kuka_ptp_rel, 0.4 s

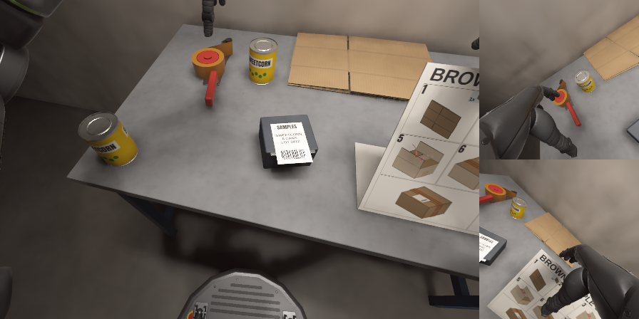R joints 117 70 -65 117 -93 99 -135, 440 -317 298, 0 0 -100, 100 0 0, 96, tips 15 -12 123, 21 106 124, 4 106 125, -13 107 122, -28 104 102. L joints 111 25 -67 86 65 -98 54, 596 95 285, 0 0 -100, -100 0 0, 96, tips 15 12 123, 24 -105 124, 6 -106 125, -10 -40 66, -21 -39 60. Torso joints 169. Base. Head 5 47. Camera 159 5 474, 53 6 -84, 9 -100 -2

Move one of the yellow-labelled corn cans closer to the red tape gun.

R: PTP_REL {A1 -0.04, A2 0.37, A3 0.08, A4 0.07, A5 0.13, A6 -0.13, A7 -0.21}
L: PTP_REL {A1 0.12, A2 -0.20, A3 -0.04, A4 0.06, A5 -0.03, A6 -0.16, A7 0.19}
SET_base({forward 58.0, left 41.0, turn_left -12.04})
